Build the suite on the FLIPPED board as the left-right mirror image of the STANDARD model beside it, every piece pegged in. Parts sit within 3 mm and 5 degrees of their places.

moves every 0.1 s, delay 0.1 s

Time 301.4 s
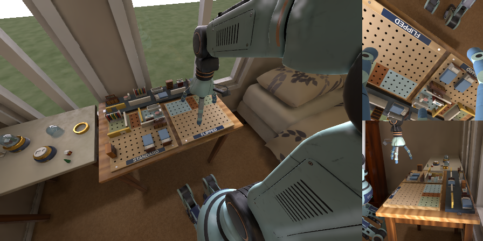C553 R520596340500600499411500455142t500418647i571541647m429541647e544506262

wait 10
B504501500
B515502500
B531504500
B544506500
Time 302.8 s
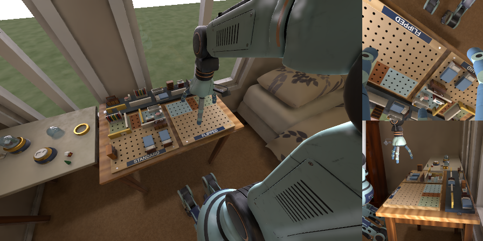C552 R520596341500600500411500455142t500418647i571541647m429541647e544506263

B553507500
B557507500
B558507500
B552507500
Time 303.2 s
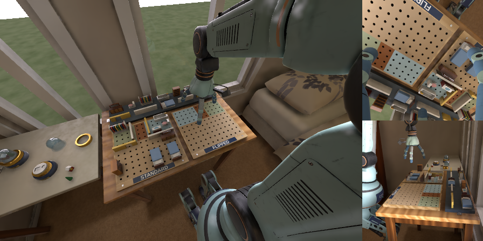C553 R520596340500600500411500455142t500418647i571541647m429541647e546506259

B542506499
B530504499
B515502500
hold
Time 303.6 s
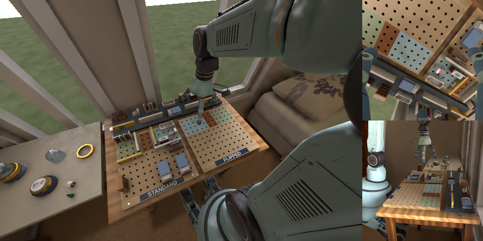C553 R521596340501600499411500455142t500418647i571541647m429541647e546506261

hold
hold
hold
hold
